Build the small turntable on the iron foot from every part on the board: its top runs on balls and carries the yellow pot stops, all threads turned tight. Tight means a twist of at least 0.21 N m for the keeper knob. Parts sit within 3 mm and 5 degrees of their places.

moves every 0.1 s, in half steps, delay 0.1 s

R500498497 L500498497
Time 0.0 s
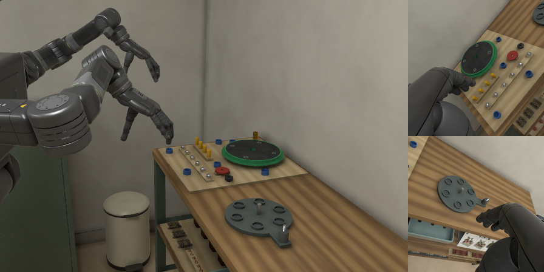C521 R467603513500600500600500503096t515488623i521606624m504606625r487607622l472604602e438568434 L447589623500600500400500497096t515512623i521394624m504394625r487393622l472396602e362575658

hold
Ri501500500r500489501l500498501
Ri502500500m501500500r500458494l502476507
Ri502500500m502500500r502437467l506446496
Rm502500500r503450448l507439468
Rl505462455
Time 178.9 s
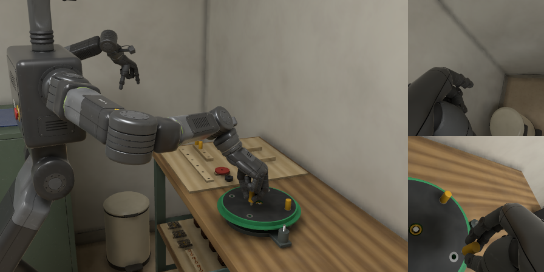C521 R538640506500600500595500468008t514534624i524558626m507556625r490542559l479540554e468579450 L424614705500600500451500413072t515512623i516394624m506456574r490460566l479461559e337592688

hold
hold
R498516499503500500500
R498532496504500501500
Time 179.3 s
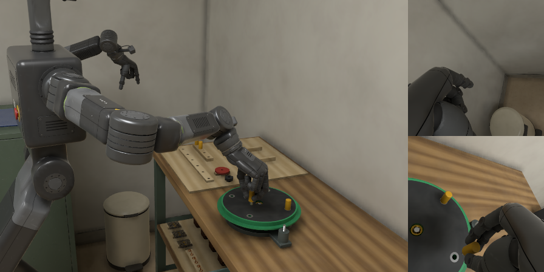C521 R538640506500600500595500468008t514534624i524558626m507556625r490542559l479540554e468579450 L424614705500600500451500413072t515512623i516394624m506456574r490460566l479461559e337592688

R498544496506500499500
R500542497506500499500
R498538499
R500528500
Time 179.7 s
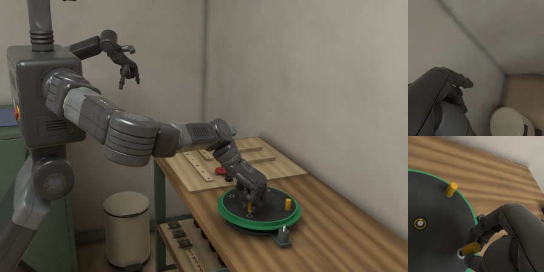C521 R537648505500600504595501468008t514534624i524558626m507556625r490542559l479540554e467580450 L424614705500600500451500413072t515512623i516394624m506456574r490460566l479461559e337592688

R502514501
hold
hold
hold
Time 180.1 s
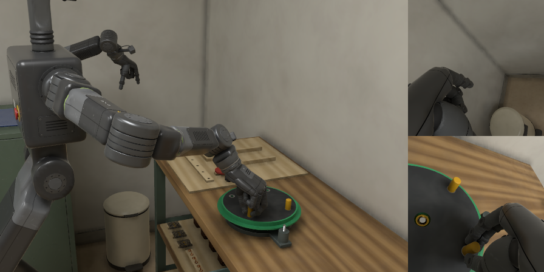C521 R537651505500600504595501468008t514534624i524558626m507556625r490542559l479540554e468580450 L424614705500600500451500413072t515512623i516394624m506456574r490460566l479461559e337592688

Rt501503499i499497499m500499499
R500500500t500501500i500499500m500499500
Rt500499500i500501500m500501500
Rt500499500i500502500m500502500
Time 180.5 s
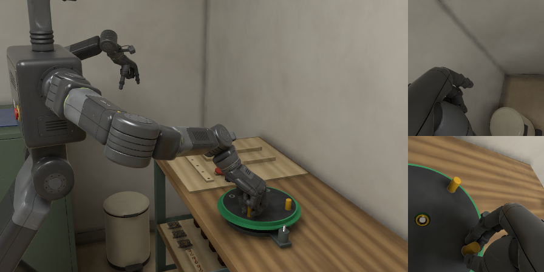C521 R537651505500600504595501468009t514533625i525559626m507556625r490542559l479540554e468580450 L424614705500600500451500413072t515512623i516394624m506456574r490460566l479461559e337592688

Rt500498500i500503500m500503500
R500496500t500497500i500503500m500504500
R499480502t500495500i500505500m500507500r500500502l500500502
R498462506t501497500i499504499r500498503
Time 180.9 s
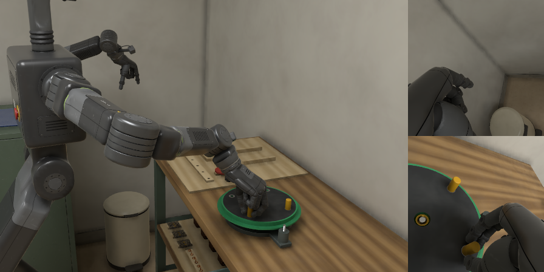C521 R537651505500600504595501468016t514531625i525562626m507560625r490542559l479540554e468580450 L424614705500600500451500413072t515512623i516394624m506456574r490460566l479461559e337592688

R494456529t501499500i499502499r500498504
R487462557500498500500t501500500r500499504l500500502
R480476587500490500500t500499500i500501500m500502500r500500502
R476488605500482500500r500500502l500500502e547510544
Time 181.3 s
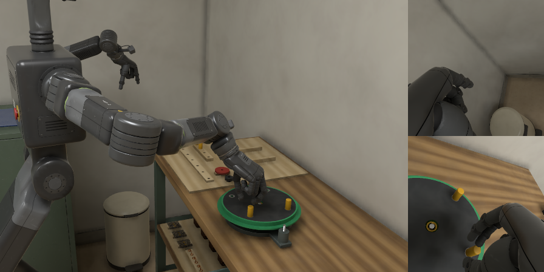C521 R535643513500600504595501469022t515528625i524565625m507565625r490540564l479540557e469580451 L424614705500600500451500413072t515512623i516394624m506456574r490460566l479461559e337592688

R472494612500478500500t500499500e550508549
R472496612498478499500r500500502l500500501
R472498612498476499500
R472500612500476500500l500499501
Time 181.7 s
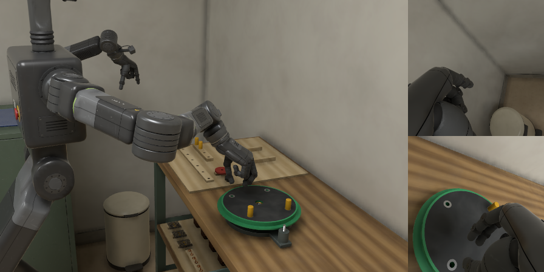C521 R530642535501600503599500483024t515528624i524566625m507567625r490540566l478540558e479582461 L424614705500600500451500413072t515512623i516394624m506456574r490460566l479461559e337592689

R472502609500476500500
R472502609500476500500
R473502610500476500500
R473502610500478500500
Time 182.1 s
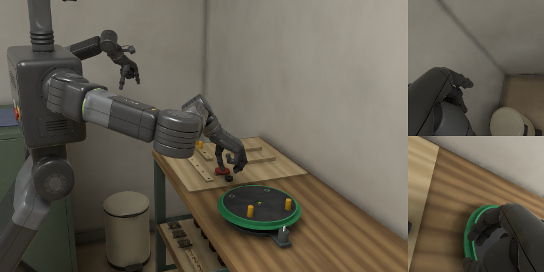C521 R525643557500600503600500500024t515528624i524566625m507567625r490540566l478539559e489586475 L424614706500600500451500413072t515512623i516394624m506456574r490460566l479461559e337592689

R473504610498478499500e534506591
R471504611498476499500
R472504609500476500500
R472504609500476500500
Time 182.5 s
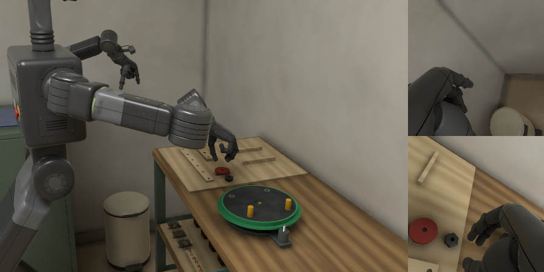C521 R519644580500600502599500516024t515528624i524566625m507567625r490540566l478539559e496588493 L424614706500600500451500413072t515512623i516394624m506456574r490460566l479461559e337592688

R473506608500478500500
R472506609500476500500
R472506609501476498500
R472504609501476498500
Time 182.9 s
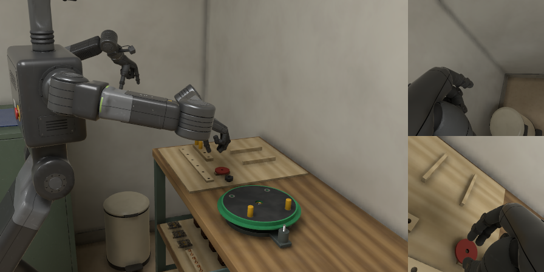C521 R514645603499600501595500532024t515528624i524566625m507567625r490540566l478539559e498590513 L424614706500600500451500413072t515512623i516394624m506456574r490460566l479461559e337592688

R472504606501478498500
R472504606500478500500
R472506606500476500500
R473504605501476498500
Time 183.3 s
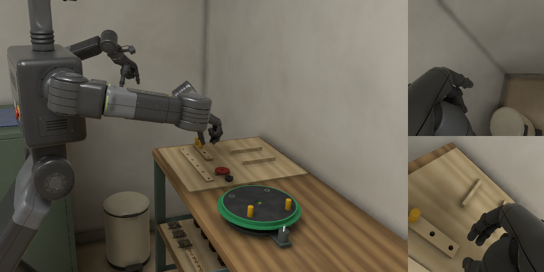C521 R509647625499600500588500547024t515528624i524566625m507567625r490540566l478539559e497590532 L424615706500600500451500413072t515512623i516394624m506456574r490460566l479461559e337592689

R475504593501476498500
R478502580501478498500
R483500561501478498500
R489500545501478498500
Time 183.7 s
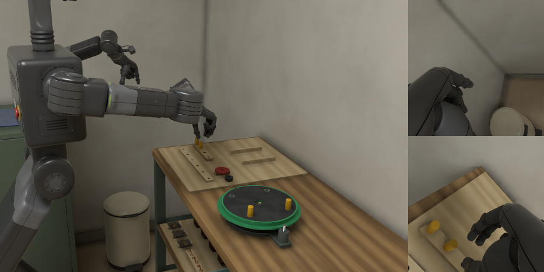C521 R504648644500600500579500561024t515528624i524566625m507567625r490540566l478539559e491591548 L424615706500600500451500413072t515512623i516394624m506456574r490460566l479461559e337592689

R494498523500486500500
hold
hold
hold
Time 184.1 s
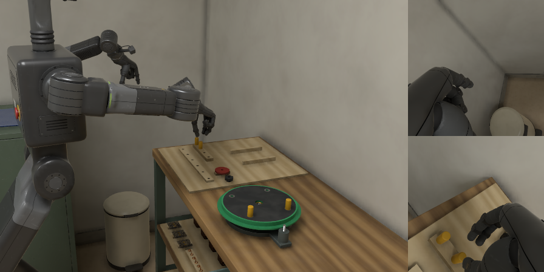C521 R503648649500600499574500567024t515528624i524566625m507567625r490540566l478539559e489591553 L424615706500600500451500413072t515512623i516394624m506456574r490460566l479461559e337592689

hold
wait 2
R499498494
hold
hold
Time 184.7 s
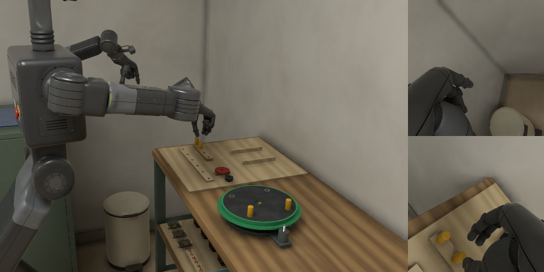C521 R503648649500600500574500567024t515528624i524566625m507567625r490540566l478539559e489591553 L424615706500600500451500413072t515512623i516394624m506456574r490460566l479461559e337592689

hold
R498514493
R498528490
R498540490
R501542493t500503500i500497500m500497500
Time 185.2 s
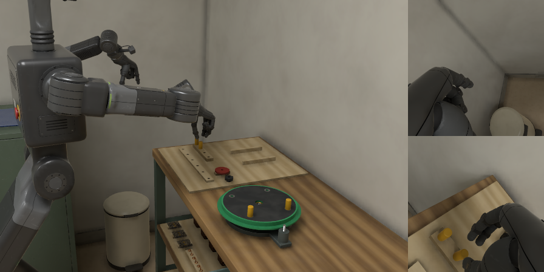C521 R503651648500600500574500567024t515528624i524566625m507567625r490540566l478539559e489592552 L424615706500600500451500413072t515512623i516394624m506456574r490460566l479461559e337592689

R501538496t500505500i500495500m500495500
R500528497t500505500i500495500m500495500
R498514499t500505500i500495500m500495500
Rt500505500i500495500m500495500
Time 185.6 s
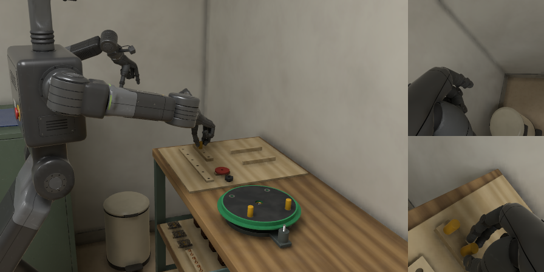C521 R503659647500600500574500567015t515532625i524562625m507562625r490540566l478539559e488596552 L424615706500600500451500413072t515512623i516394624m506456574r490460566l479461559e337592689

Rt500502500i500495500m500495500
Rt500499500i500500499m500495500
Rm500495500
Rt501506498i499497499m500499499
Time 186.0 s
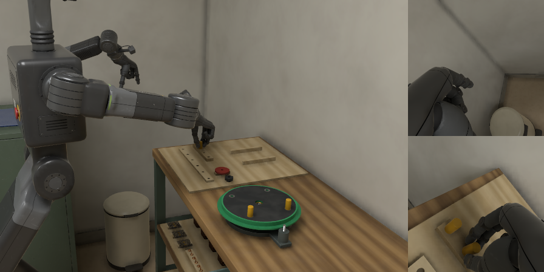C521 R503659647500600500574500567010t515533625i524559626m507557626r490540566l478539559e488596552 L424614706500600500451500413072t515512623i516394624m506456574r490460566l479461559e337592689

Rt501510498i499495500r500500497l501500499
R497488497t501508498l501500497
R498470496m499498499r500500497
R502446494t501505499r500500497
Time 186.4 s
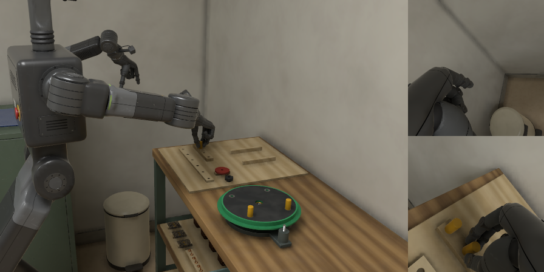C521 R503659647500600500574500567009t515534625i524559626m507557625r491540564l479539558e488596552 L424615706500600500451500413072t515512623i516394624m506456574r490460566l479461559e337592689

R505426488i499494498l500501498e513470490
R512418473500504500500
R524418449500510500500r499501499
R538436425500516500500
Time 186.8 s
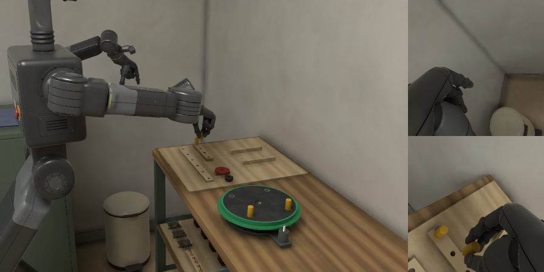C521 R504646645500600500575500566008t514534625i524558626m506556625r491540561l479540555e491590549 L424615706500600500451500413072t515512623i516394624m506456574r490460566l479461559e337592689

R547462406500520500500t501507498
R551482397500522500500t501508498r500501499
R553492396500520500500l500500499
R551494397500520500500t502507498i499494498r500501498
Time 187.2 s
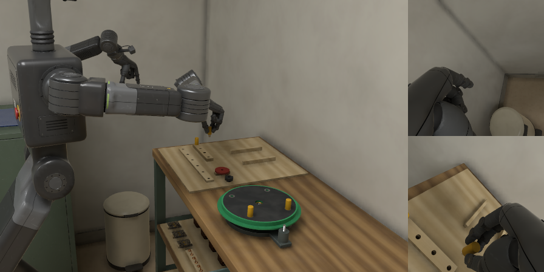C521 R512638628501600500583499556008t514534625i524558626m506556625r490541561l479540555e497585534 L424614706500600500451500413072t515512623i516394624m506456574r490460566l479461559e337592689

R553496396500520500500
R553496396499520502500
R553498396499520502500
R551498397500520500500
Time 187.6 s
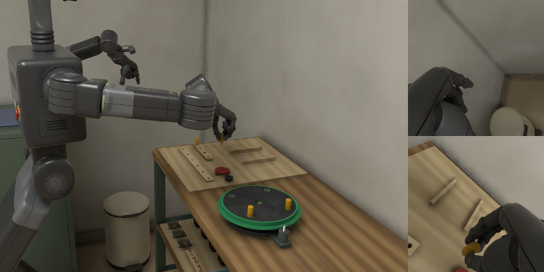C521 R523637608500600500590500544008t514534625i525558626m506556625r490542559l478540554e499584517 L424614706500600500451500413072t515512623i516394624m506456574r490460566l479461559e337592689

R551498397500520500500
R553500396500520500500
R553502396500520500500
R553502396500522500500
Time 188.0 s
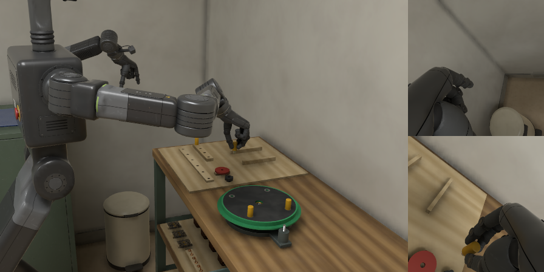C521 R533637587500600500595500531008t514534625i525558626m506556625r490542559l478540554e498584500 L424614706500600500451500413072t515512623i516394624m506456574r490460566l479461559e337592689

R551502397500520500500i498494498m501500500
R553504396500520500500
R551506397498520499500
R549506403498520499500
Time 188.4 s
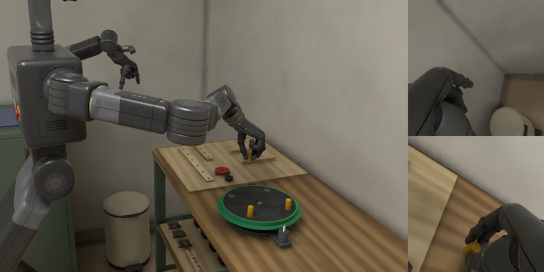C521 R544638567500600500599500517008t514534625i524558626m507556625r490542559l478540554e494583486 L424614706500600500451500413072t515512623i516394624m506456574r490460566l479461559e337592689

R543506414500520500500
R535504430500520500500
R527504445500522500500
R517502464500516500500
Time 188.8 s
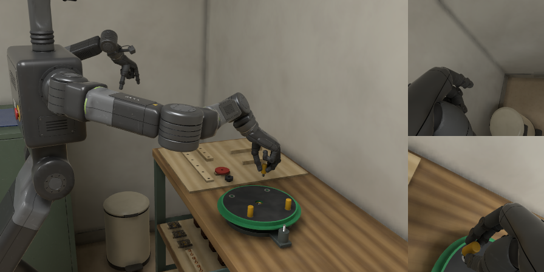C521 R553639549500600500600500503008t514534625i524558626m507556625r490542559l478540554e490583478 L424614706500600500451500413072t515512623i516394624m506456574r490460566l479461559e337592689

R508500484
R501498496498502499500
hold
R499498502
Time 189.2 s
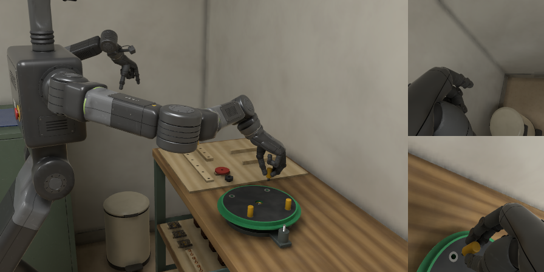C521 R555640544500600500600500496008t514534625i524558626m507556625r490542559l478540554e490583477 L424614706500600500451500413072t515512623i516394624m506456574r490460566l479461559e337592689

R499500502
R498514499504500498500
R497530497505500497500
R495540496507500495500
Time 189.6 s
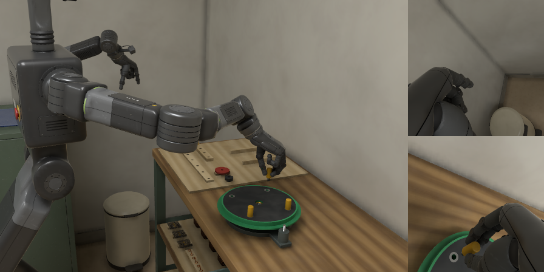C521 R555641544501600500600499495008t514534625i524558626m507556625r490542559l478540554e490584477 L424614706500600500451500413072t515512623i516394624m506456574r490460566l479461559e337592688

R497542497507500495500
R497536497
R500528497
R500514500
